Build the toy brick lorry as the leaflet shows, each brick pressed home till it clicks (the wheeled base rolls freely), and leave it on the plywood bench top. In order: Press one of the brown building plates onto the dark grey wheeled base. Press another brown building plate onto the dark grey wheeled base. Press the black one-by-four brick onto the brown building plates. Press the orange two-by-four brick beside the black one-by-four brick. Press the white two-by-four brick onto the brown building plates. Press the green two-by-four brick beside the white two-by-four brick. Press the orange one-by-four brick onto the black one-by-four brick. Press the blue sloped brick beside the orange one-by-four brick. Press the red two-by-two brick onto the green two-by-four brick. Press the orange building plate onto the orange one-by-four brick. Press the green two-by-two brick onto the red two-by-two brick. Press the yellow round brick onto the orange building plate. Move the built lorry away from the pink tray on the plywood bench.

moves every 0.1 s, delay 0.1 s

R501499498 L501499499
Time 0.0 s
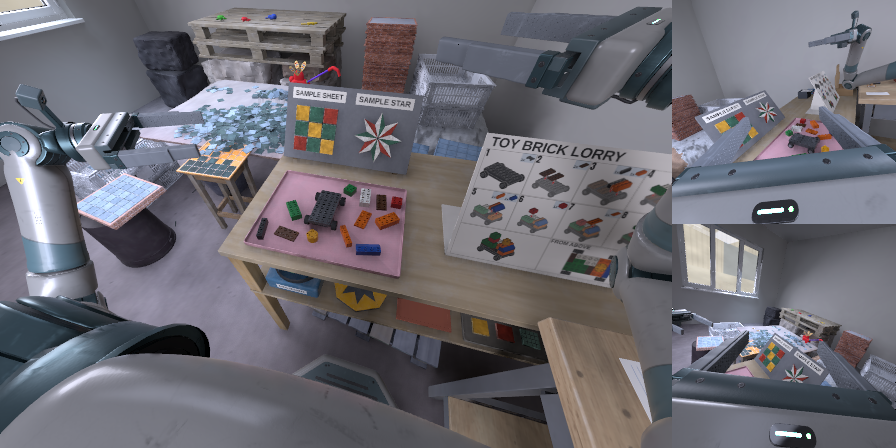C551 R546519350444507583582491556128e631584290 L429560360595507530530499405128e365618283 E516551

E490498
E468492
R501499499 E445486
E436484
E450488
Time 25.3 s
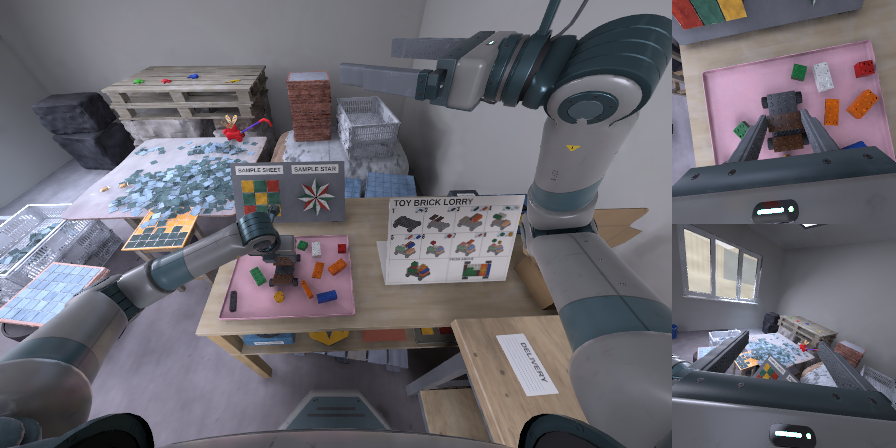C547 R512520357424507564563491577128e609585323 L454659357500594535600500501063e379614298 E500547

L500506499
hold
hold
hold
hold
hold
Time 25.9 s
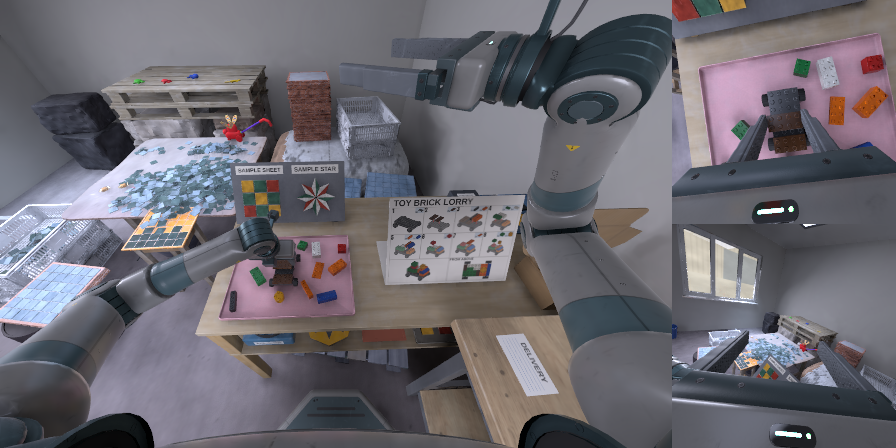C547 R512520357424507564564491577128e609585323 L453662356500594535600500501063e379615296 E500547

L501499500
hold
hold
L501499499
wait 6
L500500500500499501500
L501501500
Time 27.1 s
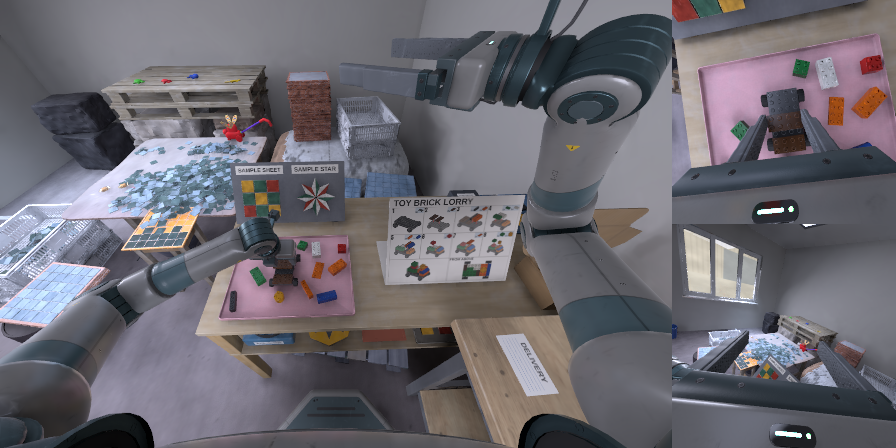C547 R512520357424507564564491577128e609585323 L454662357500594535600500501063e379615296 E500547

L501504500
L500506500
L499506499
L500504499
L500503499
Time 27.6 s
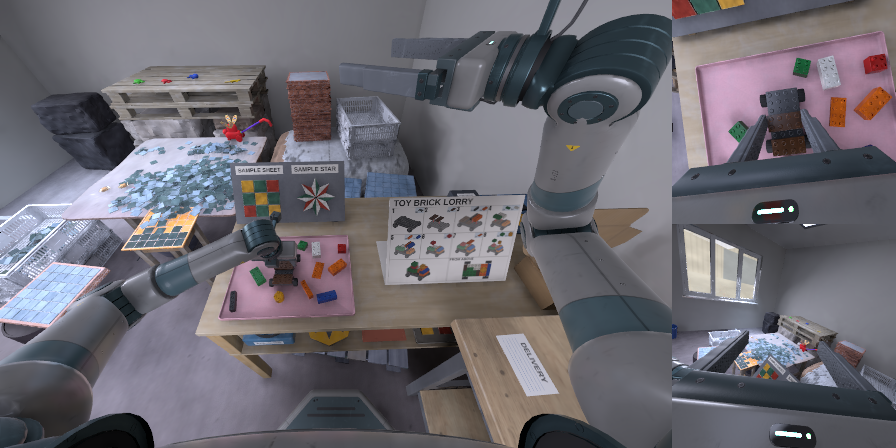C547 R512520357424507564564491577128e609585323 L454665357499594534600501502063e380616296 E500547

L500502499
L501502499
hold
L502501499
L502501500
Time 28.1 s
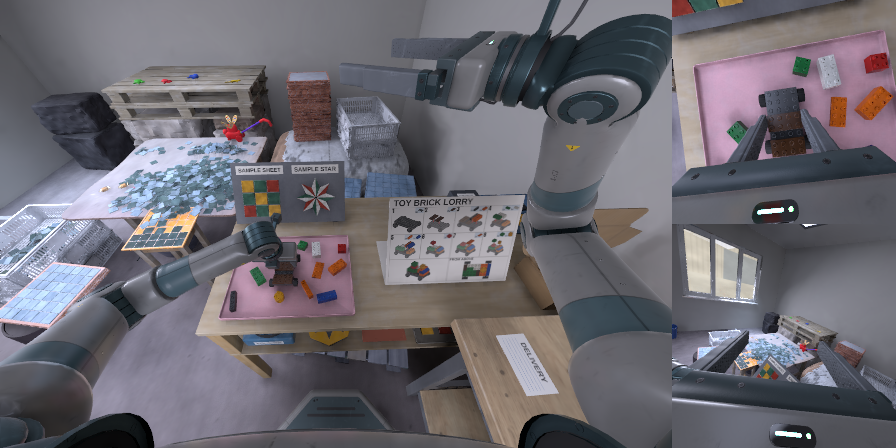C547 R512520357424507564564491577128e609585323 L454666357499594535600500502063e380617296 E500547

hold
L501502499
L500505499499500500500
L500508498
L500511498
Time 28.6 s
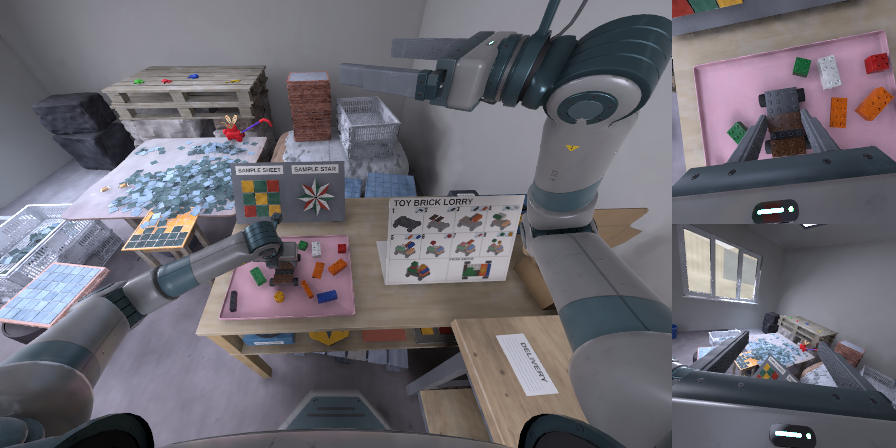C547 R512520357424507564564491577128e609585323 L454666358499594535600501502063e381617296 E500547

L500513498
hold
hold
L500506497
L500502497
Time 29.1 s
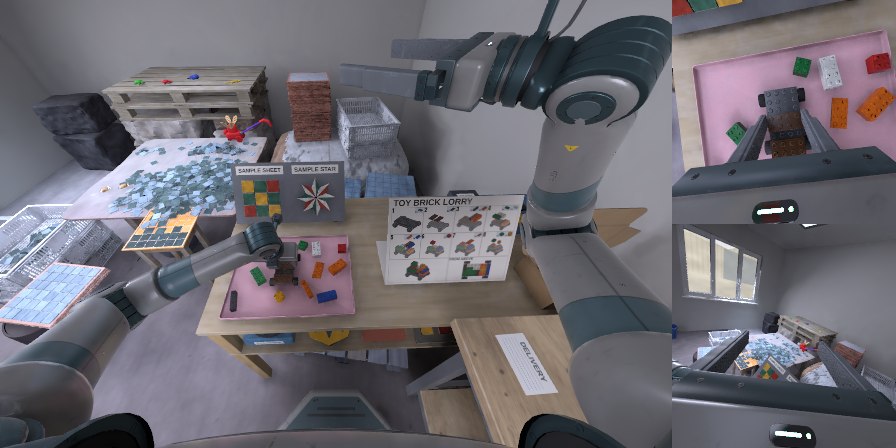C547 R512520357424507564564491577128e609585324 L454667358499594535600501502063e380617296 E500547

L500501498
hold
hold
hold
L500499499500500500500
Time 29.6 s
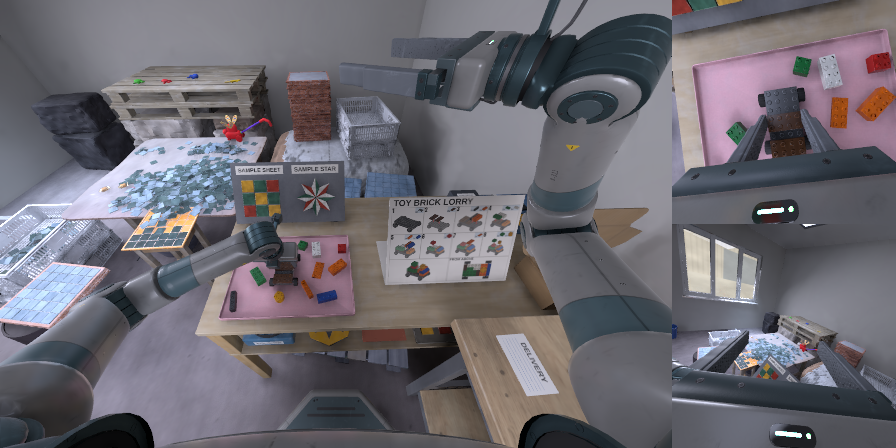C547 R512520357424507564564491577128e609585323 L454667357499594534600501502063e381617296 E500547

hold
hold
hold
hold
L500499499500500500510
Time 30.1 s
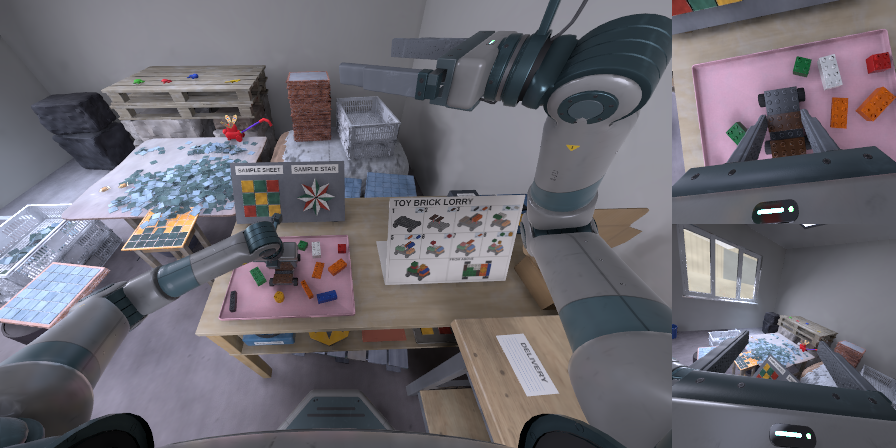C547 R512520357424507564564491577128e609584323 L454667357499594534600501502063e381617296 E500547

hold
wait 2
L500498499
L500494498
L499488497
L495479495500502500500
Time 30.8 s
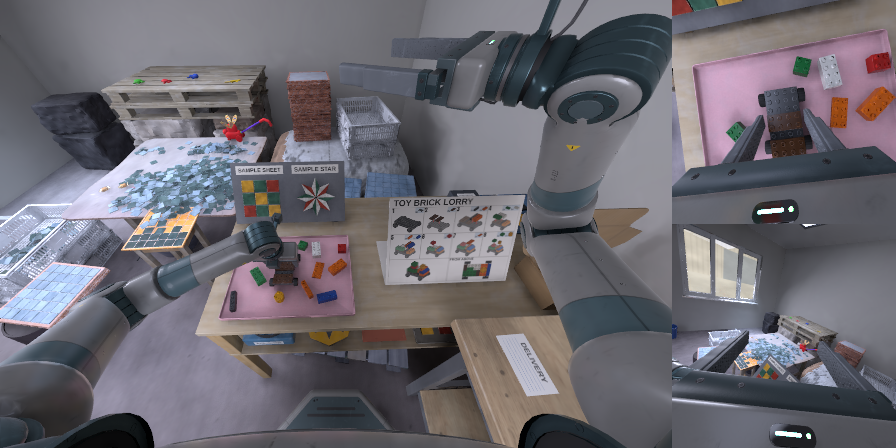C547 R512520357424507564564491577128e609585323 L454666357499594534600501502073e381617296 E500547

L489473491499505500500
L481475484497513501500
L475482478496521502500
L470489475495530503500
L469494473494536503500
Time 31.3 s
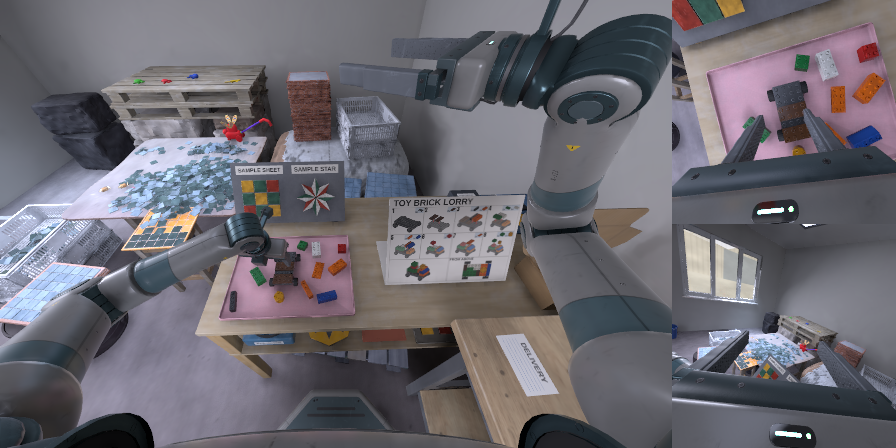C547 R512520357424507564563492577128e609585323 L448657352502595532599502488073e372610294 E500547

L469497472495540502500
L469499472496541500500
L469501472497541499500
L469502472498541499500
L470503473499540498500
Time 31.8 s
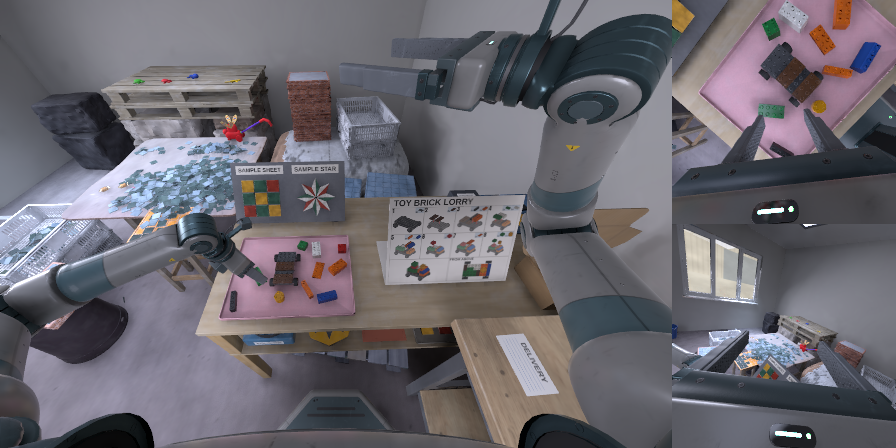C547 R512520357424507564563491577128e609585323 L434655340516597520574502433073e352595281 E500547

L470505474500538497500
L471510475501531497500
L473515477501523497500
L481519483501513498500
L489520490
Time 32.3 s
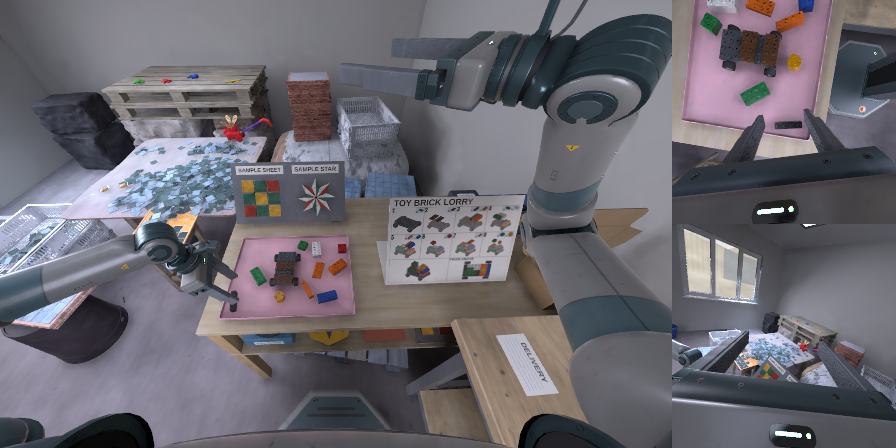C547 R512520357424507564563491577128e610585323 L421659329527596508530500404073e341582265 E500547

L496516495
L499510498
L500505499
hold
L501500499
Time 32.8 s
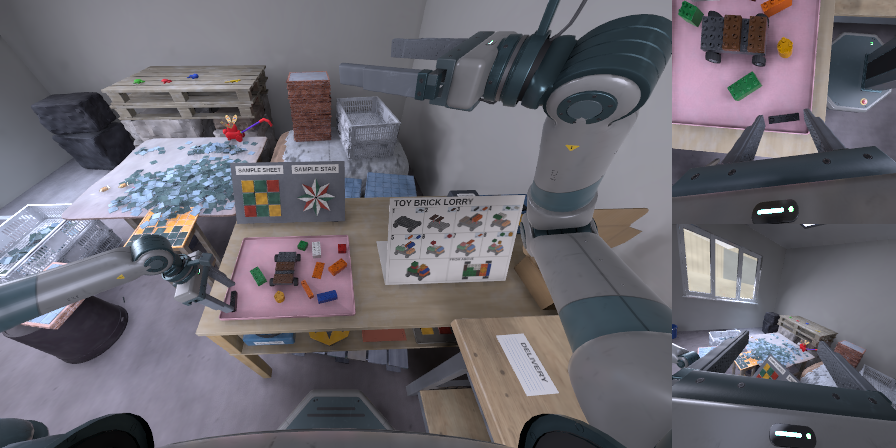C547 R512520357424507564564491577128e610585323 L417666327529596507525500403073e340582262 E500547

hold
hold
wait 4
L501501500500501501500
L502504500500502501500
L502508501
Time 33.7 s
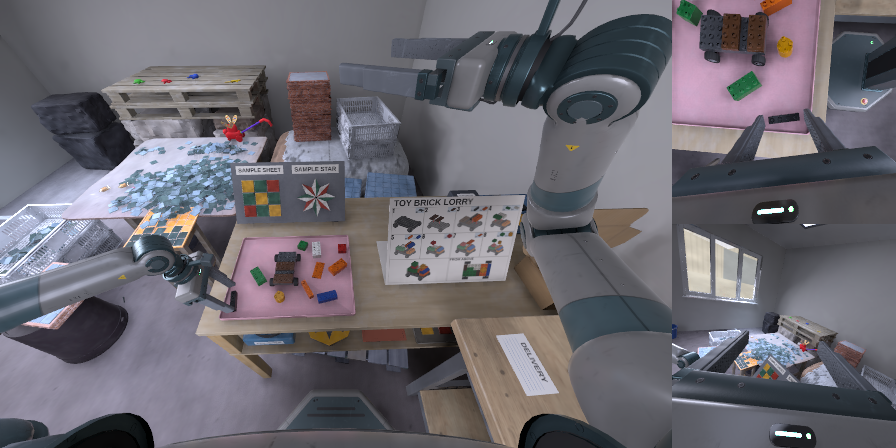C547 R512520357424507564564491577128e610585323 L418667327528596507524500403073e341583263 E500547

L502512501500501500500
L501512500
L501511500
L501507500
hold
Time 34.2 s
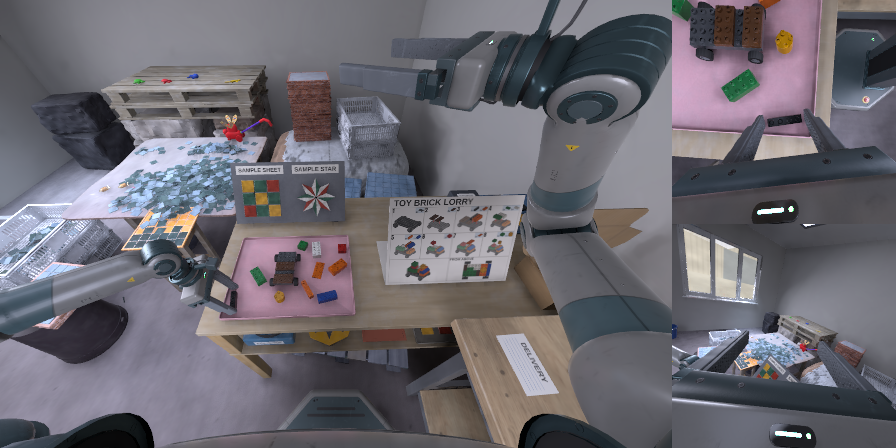C547 R512520357424507564564491577128e610585323 L418672327528596507523500403073e342586263 E500547

L500501499
hold
hold
hold
L501498499500500500460
L501498499500500500460
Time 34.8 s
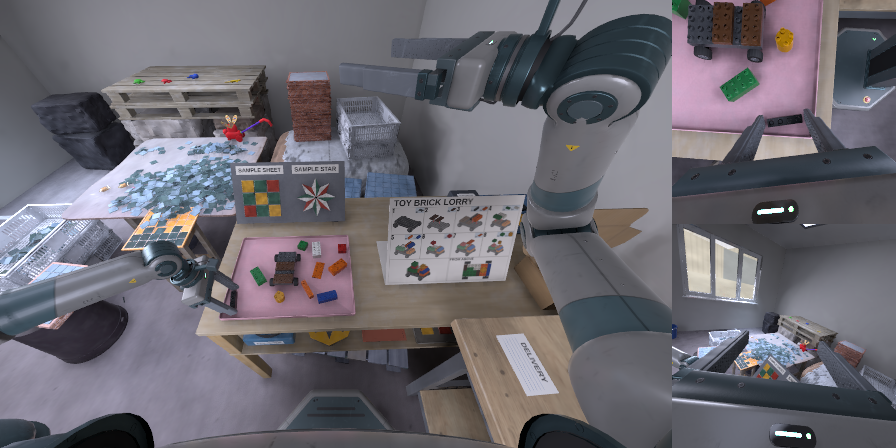C547 R512520357424507564564491577128e610585323 L418673327528596507523500403073e342586264 E500547

L501499499500500500460
L501499499500500500490
L501499499500500500490
L501499499500500500490
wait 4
L501493499
L502486501500499500500
L509477508501494500500
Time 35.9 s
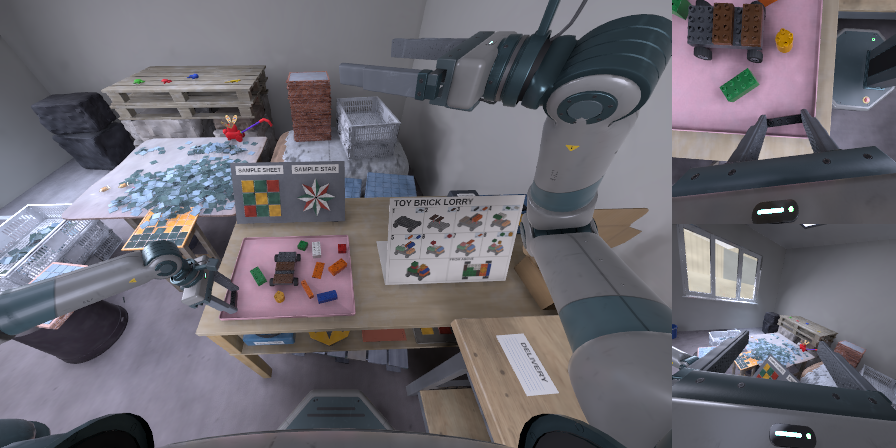C547 R512520357424507564564491577128e610585323 L418672327528596506523500403062e342586264 E500547

L517472515501487500500
L526473522500476500500e511509523
L531476528500467500500
L533480532500460500500
L533482533500457500500
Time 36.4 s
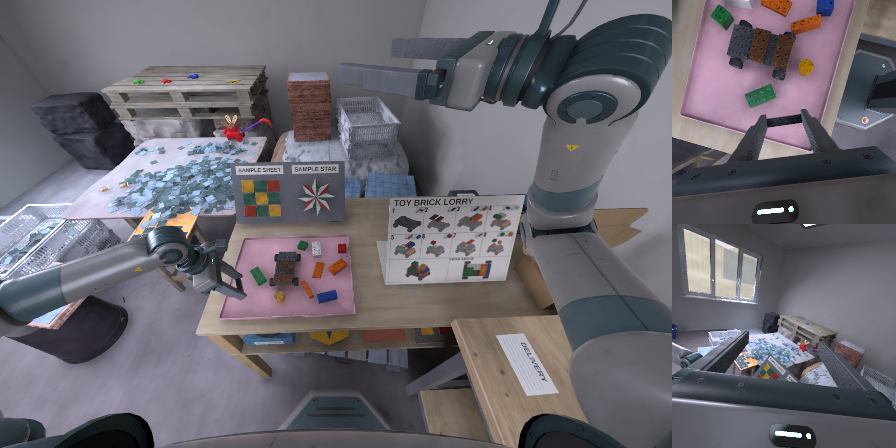C547 R512520357424507564564491577128e610585323 L426662335525596514548500412062e345588270 E500547

L533484533501455500500
L534486532501455500500
L534488532501455500500
L534490532500457500500
L534496531500464500500
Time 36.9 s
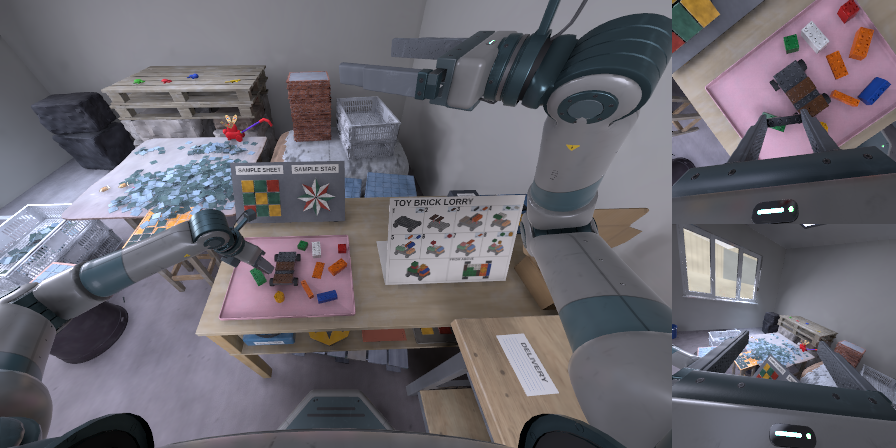C547 R512520357424507564564491577128e609584323 L441655350511596527593500463062e362602288 E500547

L533501529501472501500
L524509521501483501500
L515516512
L506515504
L502511500
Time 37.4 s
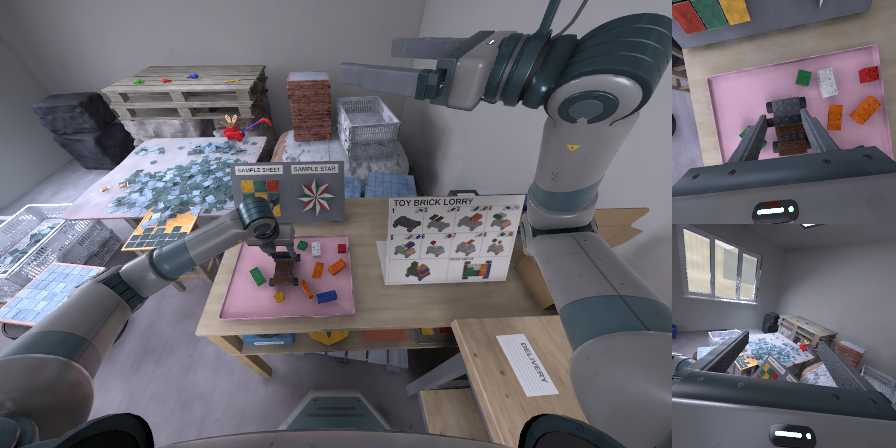C547 R512520357424507564564492577128e609584323 L453657362499596529600501502062e381611302 E500547

L500505499
hold
L500500500
hold
hold
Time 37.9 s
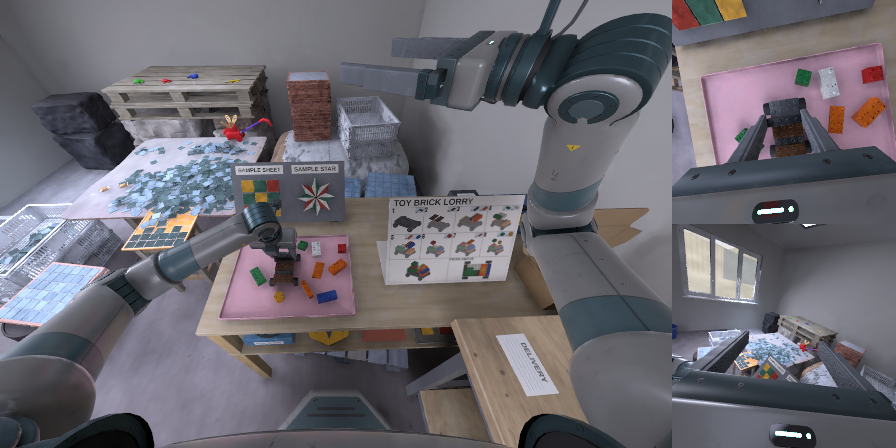C547 R512520357424507564564491577128e609584323 L453660362499596529600501502062e382613301 E500547

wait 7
L501500500
L502501501500499499500
L502504501
L500506500
L499506499
